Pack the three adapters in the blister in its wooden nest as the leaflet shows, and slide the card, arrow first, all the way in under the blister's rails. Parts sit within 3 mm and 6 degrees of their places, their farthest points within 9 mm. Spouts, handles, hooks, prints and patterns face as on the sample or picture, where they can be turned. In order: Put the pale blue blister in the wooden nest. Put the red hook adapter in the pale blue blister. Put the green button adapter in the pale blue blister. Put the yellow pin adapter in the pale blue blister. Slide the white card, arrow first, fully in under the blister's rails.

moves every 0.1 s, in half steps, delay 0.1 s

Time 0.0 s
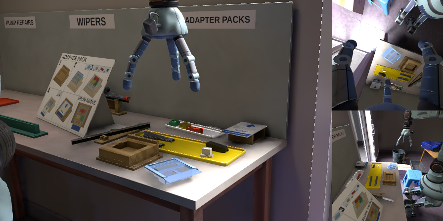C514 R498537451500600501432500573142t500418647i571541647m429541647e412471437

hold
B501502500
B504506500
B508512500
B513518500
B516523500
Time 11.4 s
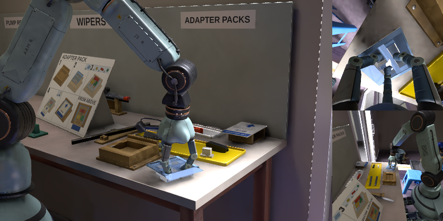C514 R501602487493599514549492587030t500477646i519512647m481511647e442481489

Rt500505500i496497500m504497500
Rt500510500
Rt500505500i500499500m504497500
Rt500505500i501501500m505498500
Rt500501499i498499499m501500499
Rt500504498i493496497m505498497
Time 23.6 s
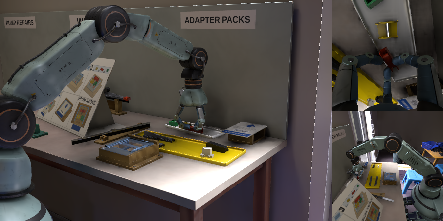C514 R521603578500600500599500487023t500480631i517510631m484508631e457509527

Ri496498499m503500500
R500498500t500502499
R500484500i496497498m503500499
R500466500
R496444496t500502500i494496497m503500499
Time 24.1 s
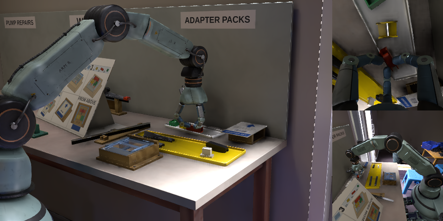C514 R521601578500600500599500488021t500481631i517510632m485507631e457508527

R488430485
R465446462503500499500m503501499
R445470441505500498500t500502499
R432488425505502498500
R432498425505502498500
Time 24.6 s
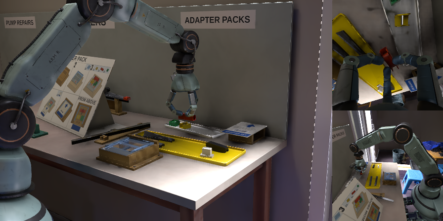C514 R512588568501600503599499487021t500482632i517510633m485507631e448495519

R432500425505500498500
R432500425505500498500
R432500427505500498500
R432502425505500498500
R432502425507500499500
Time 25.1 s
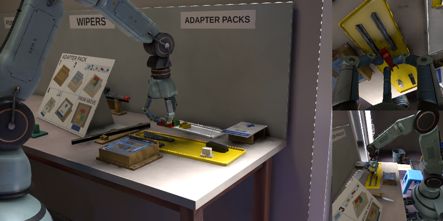C514 R494588548505599509599497487021t500482632i517510633m485507631e431479504

R432500425507500499500
R432500427505500498500
R436502432503500499500i494496496m503502500
R448506442503500499500
R463510459503500499500i495497497m502500499
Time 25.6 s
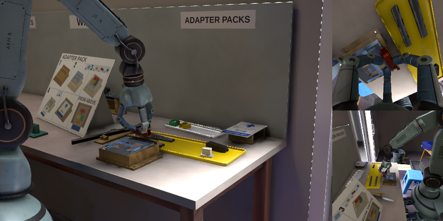C514 R476588528507599515599495486021t500482632i517510633m485507631e412472491

R479518476502500501500
R492524489
R497518496
hold
hold
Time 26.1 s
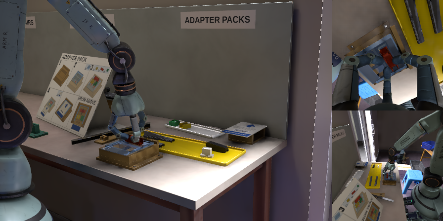C514 R472593524507598516599495486021t500482632i517510633m485507631e408471489

hold
R501502498500502500500
R502502496501502498500
R502504496
R501508498
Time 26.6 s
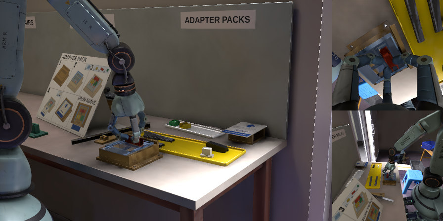C514 R472593523508598516599495485021t500482632i517510633m485507631e408471489

R500506496
R501504494
R502504496494502504500
R502508501486502506500
R502514505478500509500i494498497
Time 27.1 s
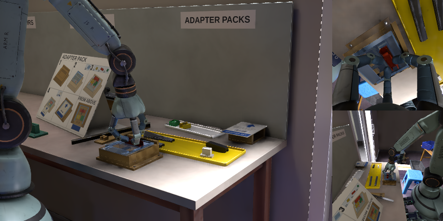C514 R472595522506599513599496484019t500482631i516509632m487507630e410471490

R501516507475500510500t500502500i495498499m502499500
R501512503
R500504500495500502500i495497498
Rt500501500m502499500
Ri495498498
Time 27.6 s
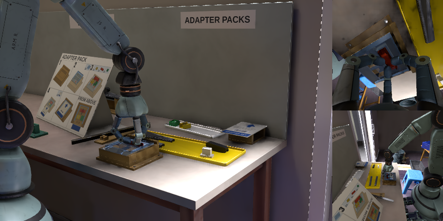C514 R473596523502600501599498485014t500485631i514508631m488507630e416473494

Rt500499501i500500501m497502502
Ri500500502
Rt500499501
hold
hold
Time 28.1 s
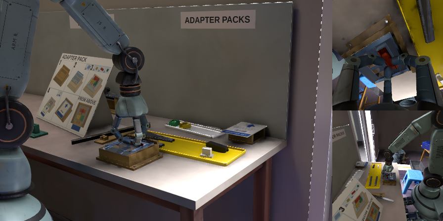C514 R473596523502600501599498485017t500484632i515508633m486508632e416473494

Rt500496501i502502501m496502501
Rt500485502i512508501m488507501
Rt500486501i514509500
Ri515509501
Ri513507501
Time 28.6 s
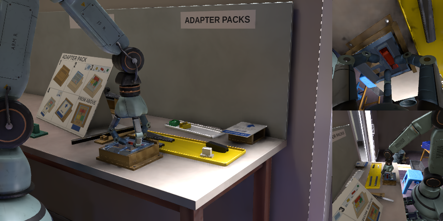C514 R472597523502600501599498485039t500471633i522513631m476514633e416473494

Ri511506502
Rt500500499
R501490503i509505503
R502472505i508505504
R510470525499488502500i502501502
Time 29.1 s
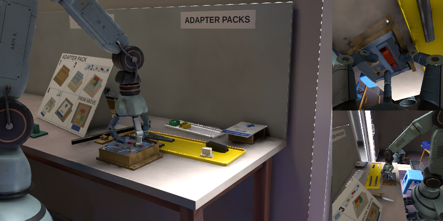C514 R472595523501600500599499485049t500470632i532519632m474515633e415473493

R519476550500472500500i495497500
R530488573500460500500i493496499
R537496591499452502500i494496499
R538500598499448502500
R537500599500448500500
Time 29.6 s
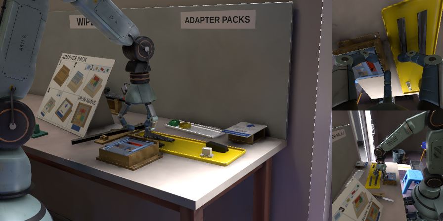C514 R479590541500600500598500518045t500470632i527516633m474515633e421475498

R538500598502448501500
R538500598502448501500
R538500598502448501500
R538500598503448499500
R538500598501448498500
